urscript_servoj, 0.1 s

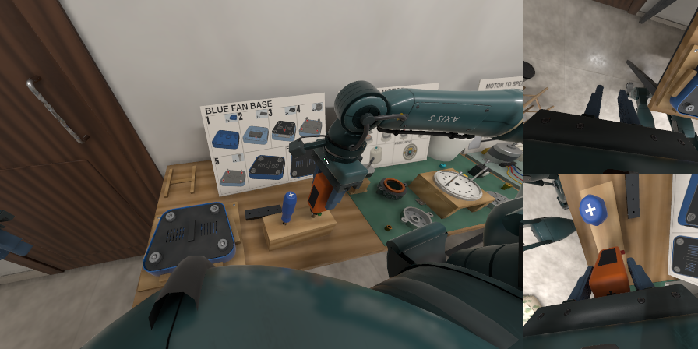R joints 106 72 -99 138 -81 90 -20, 299 -250 173, -1 1 -100, 100 -8 -1, 57. L joints 118 78 -121 108 94 -85 -158, 399 403 145, 0 1 -100, -12 -99 -1, 27. Torso joints 352. Base. Head -19 46. Camera 105 -27 501, 66 -23 -72, -33 -94 0
servoj([1.8455, 1.2598, -1.7206, 2.4149, -1.4191, 1.5737, -0.3438]) # right
rq_move(122) # right
servoj([2.0655, 1.3561, -2.1124, 1.8923, 1.6446, -1.4914, -2.7609]) # left
rq_move(192) # left
set_torso([0.352])
set_base([0.000, 0.000, 0.0000])
set_head([-0.3376, 0.7991])

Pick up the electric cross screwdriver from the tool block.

rq_move(184) # right
set_head([-0.3356, 0.7983])
